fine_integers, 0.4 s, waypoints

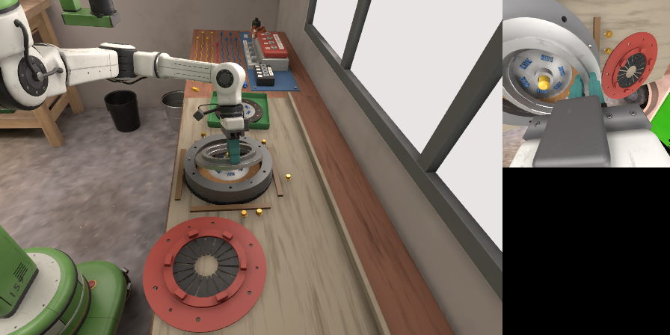R 718 172 157, 10 -38 -92, 24 -89 39, 14. Base. Camera 734 -451 696, 4 73 -68, 100 0 6
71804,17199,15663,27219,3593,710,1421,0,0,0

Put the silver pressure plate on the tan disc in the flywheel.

71770,17266,11143,29866,3875,300,0,-6,15,3
